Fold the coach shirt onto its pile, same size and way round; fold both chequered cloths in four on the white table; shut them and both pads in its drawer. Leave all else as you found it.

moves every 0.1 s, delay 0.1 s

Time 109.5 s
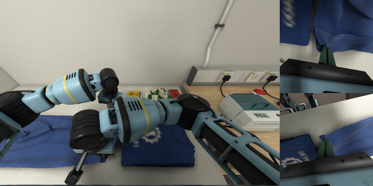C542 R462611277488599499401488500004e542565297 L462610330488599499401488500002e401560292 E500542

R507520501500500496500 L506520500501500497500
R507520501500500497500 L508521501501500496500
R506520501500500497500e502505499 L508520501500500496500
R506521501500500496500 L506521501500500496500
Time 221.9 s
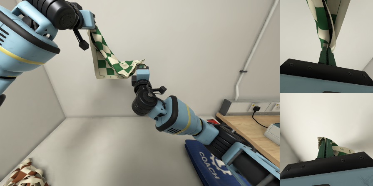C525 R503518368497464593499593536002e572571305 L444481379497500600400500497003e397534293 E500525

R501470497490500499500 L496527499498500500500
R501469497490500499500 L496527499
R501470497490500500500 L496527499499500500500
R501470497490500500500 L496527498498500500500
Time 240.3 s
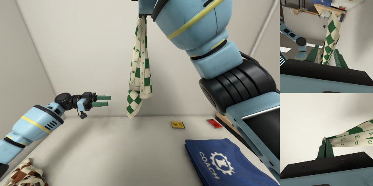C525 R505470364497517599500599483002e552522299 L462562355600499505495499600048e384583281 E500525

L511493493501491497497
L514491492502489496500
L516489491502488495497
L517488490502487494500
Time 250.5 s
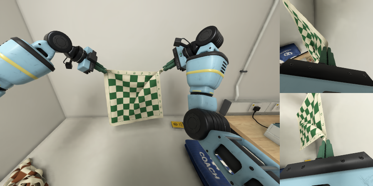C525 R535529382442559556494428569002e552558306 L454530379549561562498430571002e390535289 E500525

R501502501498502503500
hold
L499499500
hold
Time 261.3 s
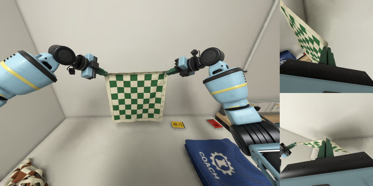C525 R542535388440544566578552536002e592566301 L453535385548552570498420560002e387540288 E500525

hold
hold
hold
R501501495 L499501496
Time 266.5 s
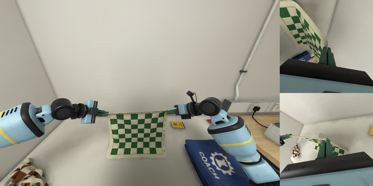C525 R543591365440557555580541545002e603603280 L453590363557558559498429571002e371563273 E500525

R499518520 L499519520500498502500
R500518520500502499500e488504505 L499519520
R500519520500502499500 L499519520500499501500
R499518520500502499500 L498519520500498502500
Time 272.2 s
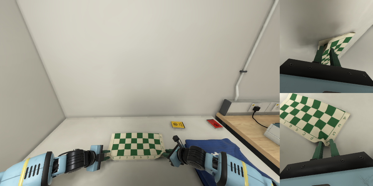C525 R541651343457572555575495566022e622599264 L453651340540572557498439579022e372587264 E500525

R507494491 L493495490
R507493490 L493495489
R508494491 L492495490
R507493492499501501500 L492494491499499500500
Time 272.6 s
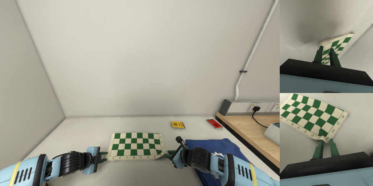C525 R544649340457572555575495566022e625597261 L450649336540572557498439579022e369585261 E500525

R507491493496505501505 L490492493497497499504
R505487495492510502500 L489489496494493498500
R503484497489514504504 L488486498491490497504
R503483497488515504500 L487486499490489497500
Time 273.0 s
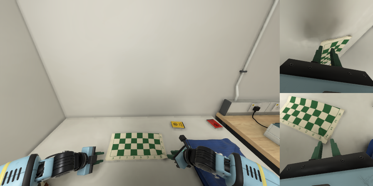C525 R547644337460575553581502558031e628595260 L445645333538575555491444582030e366581258 E500525

R503484496488515504504 L487486499490490497504
R503483496488515504500 L488486499490490497500
R502485497490515504500 L491487502491489497500
R500488498492516504500 L495489506492489498500
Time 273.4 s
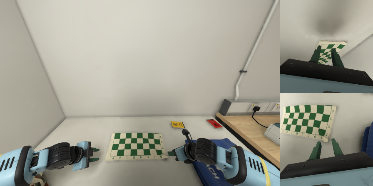C525 R548637335466581548592516536035e627593262 L440639333533581549475457587034e364577257 E500525

R498490499493517505500 L499491509493488498503
R498490499494518505500 L501491511493488498500
R498491499494518506503 L501491511493488498500e507497515
R497491499495517506500 L501492512493488498500
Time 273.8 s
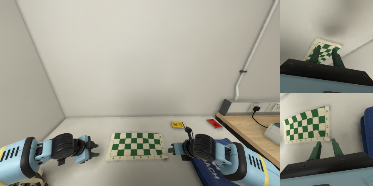C525 R547632335473584547596526510036e625594265 L440635337528585545459468585037e366576261 E500525

R497492499495517505500 L501492512493488498500
R498491499494518505500 L501491511494489498500
R498491498494517505500 L501491510494490499503
R498493498496514504500 L501493509495490499500
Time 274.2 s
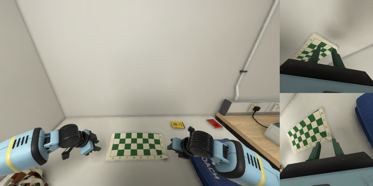C525 R546629334478586547592534482038e622597267 L440631342523588541444478579037e369575267 E500525

R498495499497511503500 L502495507496492499500
R499496499497508503500 L500496505497494499500
R499497500498505502500 L500497503498497499500
hold
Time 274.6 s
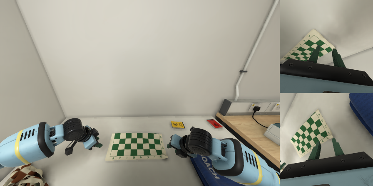C525 R545626333481587546586537466038e619598269 L440629344520590538435483574040e372575271 E500525

hold
hold
R498500500500503501503 L502500502500502502500
R496500500500506502500 L504500504500504503500
R494500499499509504500 L507500507500507504500
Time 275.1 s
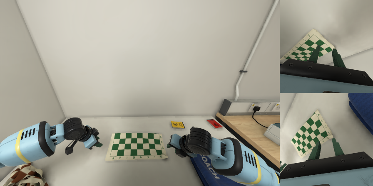C525 R545626334481587546585538463041e618599270 L441629345519591537436483575040e373575273 E500525

R492500499499511505500 L508501510501509505500
R490501499499514507500 L510501512501511507500
R489501500499517508500 L512501513501513508500
R488501499499518508500e482516502 L513500513501514508500
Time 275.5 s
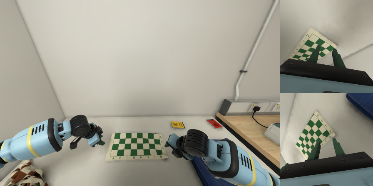C525 R542627333482586548576543451041e615602271 L444629349517592536447478582040e377575277 E500525

R487501499499517508500 L512500514501514508500
R488501499499517508500 L512500514501514508500
R488501499499518508500 L513499514501514508500
R488501499499518508500 L513500513501514508500
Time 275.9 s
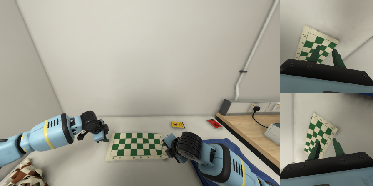C525 R537627333485585551554550433041e608608271 L449629355513593534469472591040e384575284 E500525

R488501499499518508503 L512501514501514508503
R488501499498517508500 L512500514501514508500
R488501499498517508500 L512500514501513508500
R488500499499518508500 L512500514501513508500e519493514
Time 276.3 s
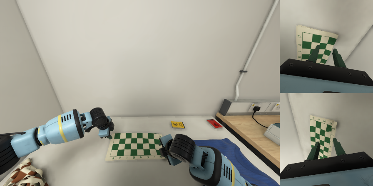C525 R532628332489584552528553420044e600613272 L455629360509594533492468594043e392574291 E500525

R489501498499518508500 L512500514501514508500
R488501498499517508500 L512499514501514508500
R488500499499517508500 L513500514501514508500
R488501499499518508500 L513500514501514508500
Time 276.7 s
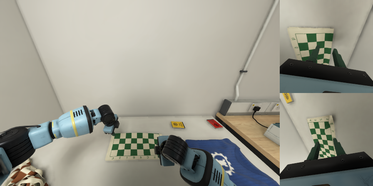C525 R527628332493584553500554416044e590618272 L460629366505595532516467593043e400571296 E500525

R489501498499516507500 L511500513501513507500
R493501498499510504500e495497505 L507500509501508505500
R497500500e513484514
Re521477518
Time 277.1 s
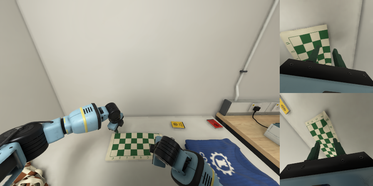C525 R522628331496584553476551417044e583620272 L465630371501594533535469588043e408570300 E500525

Re521476518
R501501499e519475517
Re517474516
Re515472516
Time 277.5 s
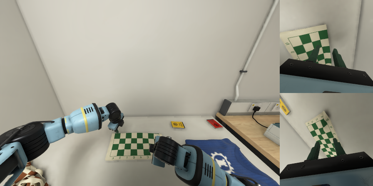C525 R522628331497584554476551418044e592610280 L465630372501594533535469588043e408570300 E500525

Re513471516
R500501500e512471515
Re510470515
R500500500500501500500e507472514 L501500500500501500500
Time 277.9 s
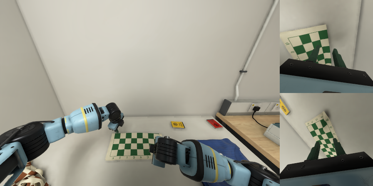C525 R522629331496584554476551418044e598595289 L465630372501594533535469588043e408570300 E500525

R497500499499507503500e498485510 L505500505500505503500
R491501499499513506500 L510500511501511506500
R488503501499516509500 L514501511501515507500
R487505504500516510500 L515503507500516507500
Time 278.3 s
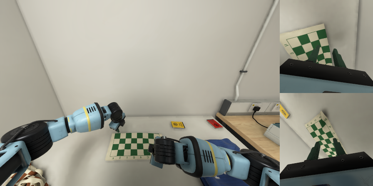C525 R519629331498585553462549421044e595593291 L468630374499594534546470584043e414570302 E500525

R486505506500516511500 L516505503500516506500
R485506506500516511500 L516506502500517506500
R486506507501516511500 L516507502500517506500
R487506507501516511500 L517506502500517506500
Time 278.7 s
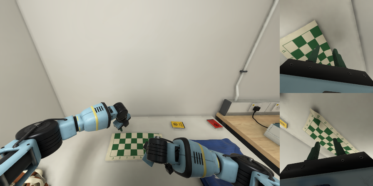C525 R514631333498584554437541434044e588599290 L474632376499594534568476569043e421570304 E500525

R487506507501516511500 L517506502500516506500
R486507506501516511500 L517506502500516506500
R486506506500516511500 L516507502500517506500
R486506507500516511500e484509497 L516506502500517506500
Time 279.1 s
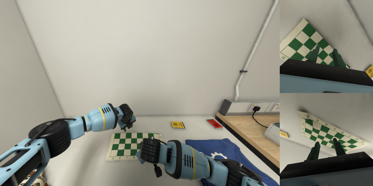C525 R509634336498583555419531450044e583604289 L481634377499594534583482553043e426571305 E500525

R486506507501516511500e484508497 L516506502500517506500
R486506507501516511500 L517506502500517506500
R487507506501516511500 L516507502500516506500
R487506507501516511500 L516506502500516506500
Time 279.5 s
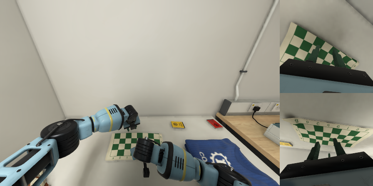C525 R503637339498583556406517471044e576608288 L488637378499594534595490530043e434571305 E500525

R487506507501515510500 L516506502500516506500
R488507506500514509500 L515508502499515506500
R492514504500510507500 L510514501500510504500
R497519502 L504519500
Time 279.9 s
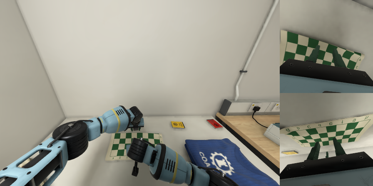C525 R497641342498582557400501496044e567613284 L495641379498594534600500505043e444574305 E500525

R499520500 L500520500500501500500
R500517500 L500517500
R500514500 L500514500
R500509500 L499510500
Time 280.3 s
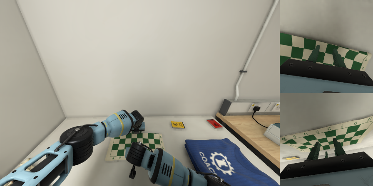C525 R497649342498582557400500497044e567615282 L495649379499594534600500503043e447578303 E500525

R500505500 L500505500
hold
hold
L500500500
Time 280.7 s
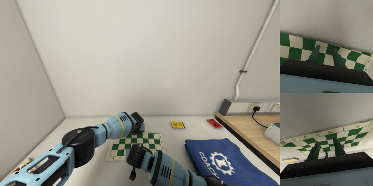C525 R497651342498582557400500497044e567616281 L495651379499594534600500503043e447579303 E500525

hold
R500501499 L500501500
R500502499 L500502500
R500503499e501499502 L501503499
R500504498 L501504499e502499500
R499506498 L501506499e503499500
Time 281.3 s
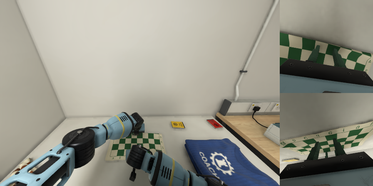C525 R497651342498582557400500497044e568616281 L496652378499594534600500503043e448579303 E500525

R499507497 L502505500501499500500
R499507497 L501506499
R500505498 L500505499
R500504499 L500504499
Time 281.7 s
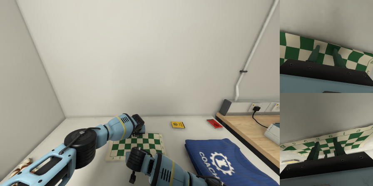C525 R496654341498582557400500497044e568617280 L496654378498594535600500504043e449579303 E500525

R500503499
R500502499 L501501500
hold
R500500500
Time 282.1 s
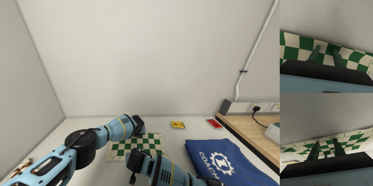C525 R496655340498582557400500497044e568617280 L496655378498594535600500504043e449580302 E500525

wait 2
R500501501 L500502500
R500502502 L500503501
R500503502 L500504501
R500503502 L500504502
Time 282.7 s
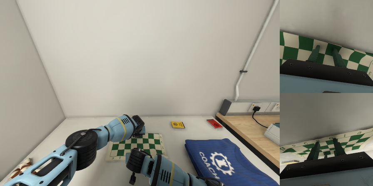C525 R496656341498582557400500497044e568617280 L496656378498594535600500504043e450580302 E500525

R500504502 L500505501
R500504502500499500494 L499505501500500500495
R500503503
R500504503
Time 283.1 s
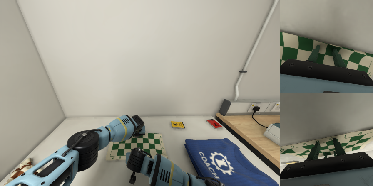C525 R496657342498582558400500497044e568617280 L497656379499594535600500504038e451581302 E500525

hold
R500504501500500500494 L499504500499500500493
hold
R501504501499500500493 L498505501500500501494
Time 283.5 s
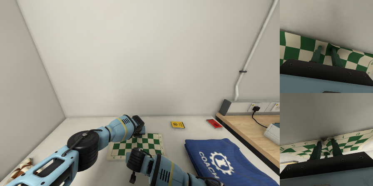C525 R496657342498581558400500496032e567617281 L497656379499594535600500503032e451581302 E500525

L498504500
R501504501499500499493 L498504500499500500493
L498504501499500500500
R501504501499500500493 L498504501500499501493
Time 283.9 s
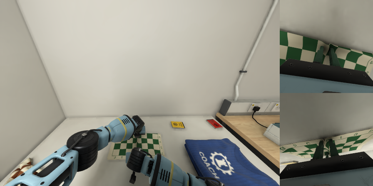C525 R496657342498582558400500496019e567617280 L497656379499594535600500503019e451581302 E500525

hold
R501504501500500500496 L499504501500500500495
R501505501
R501505501499500499497
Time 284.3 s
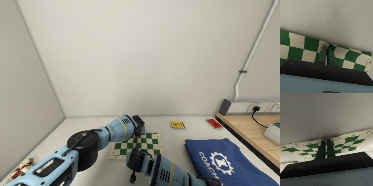C525 R496657342497581558400499496008e567617280 L497656379499594535600500504006e451581302 E500525

hold
L499504500499500500495
hold
L499504501
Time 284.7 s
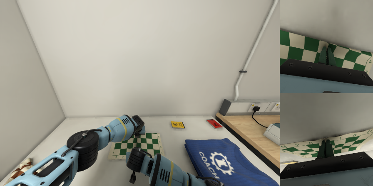C525 R496657342498582558400500496003e567617281 L497656379499594535600500503003e451581302 E500525

hold
L498505501
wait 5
R500506501
hold
hold
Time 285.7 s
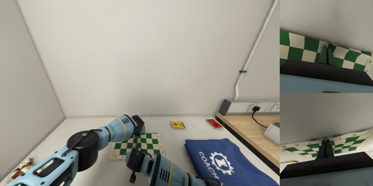C525 R496657343498582558400500496003e567617281 L497656379499594534600500503003e451581302 E500525

R501505501
hold
hold
hold
hold
hold
hold
R500506501
hold
hold
hold
R501505500
hold
R501506501
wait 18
L499506501
hold
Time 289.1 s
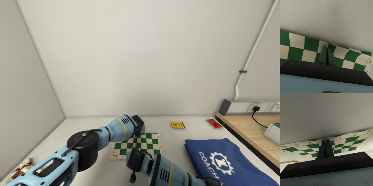C525 R496657343498582558400500496003e567617281 L497656379499594534600500503003e451581302 E500525

L498505501
hold
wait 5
R501502500 L499502501
R501498500 L498498501
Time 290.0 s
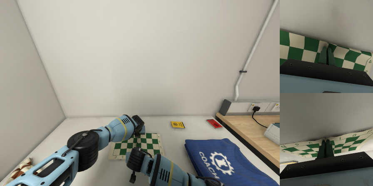C525 R496657343498582558400500496003e567617281 L497656379499594534600499503003e451581302 E500525

R501492501 L498492501
R500485501 L499485501
R500480500 L500481499
R501478499 L499479499
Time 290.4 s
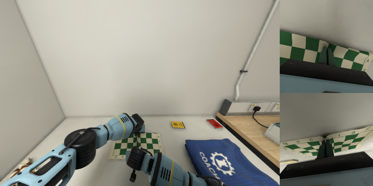C525 R496653342498582557400500496003e567616281 L496652379499594534600500503003e449579303 E500525

R501477500 L499479500
R501478500499501500500 L500478500
R500478499 L499478500
R500477499e499491509 L499478500500500501500
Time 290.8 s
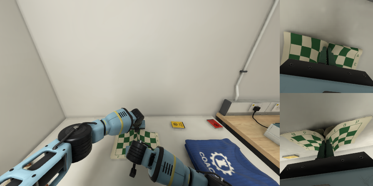C525 R497643342498582557400500497003e567614283 L496642379499594534600500503003e445574304 E500525

R501477500 L499479500
R501478500 L500479500
R500478500 L500478500
R500477500 L500477499e498485502
